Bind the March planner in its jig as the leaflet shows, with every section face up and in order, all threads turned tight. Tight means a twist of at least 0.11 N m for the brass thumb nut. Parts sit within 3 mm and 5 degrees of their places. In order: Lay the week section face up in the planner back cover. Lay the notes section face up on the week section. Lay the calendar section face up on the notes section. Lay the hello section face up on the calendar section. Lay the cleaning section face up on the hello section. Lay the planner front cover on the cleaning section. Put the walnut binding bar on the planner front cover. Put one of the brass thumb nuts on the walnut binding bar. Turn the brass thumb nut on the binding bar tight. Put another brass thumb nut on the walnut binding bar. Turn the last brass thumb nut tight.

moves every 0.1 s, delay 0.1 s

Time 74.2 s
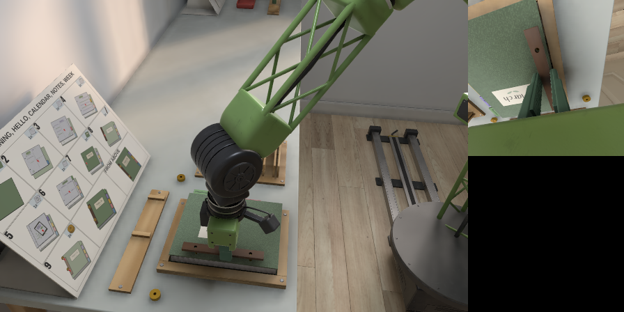C540 R498655359500600500486500401017e576516399

R500505500
R500502500
hold
hold
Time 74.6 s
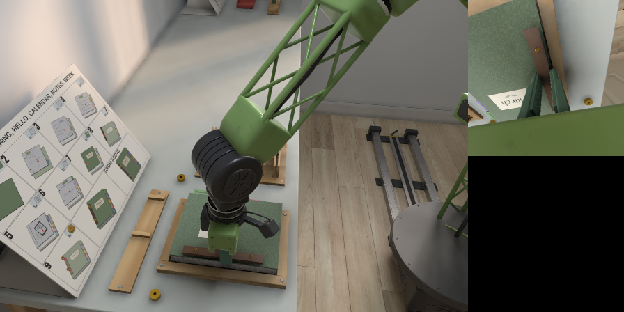C540 R498657359500600500486500401017e575517399

R500500500500500500511
hold
hold
hold
R500495500500498500500
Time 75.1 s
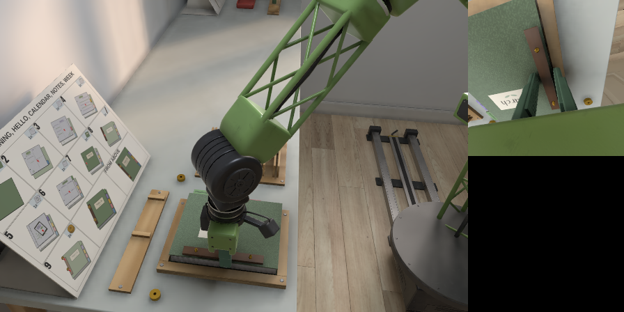C540 R498657359500600500486500401028e575517399

R500485500500495500500
R496479498500488500506
R487482494500476500500
R480490490500467500500
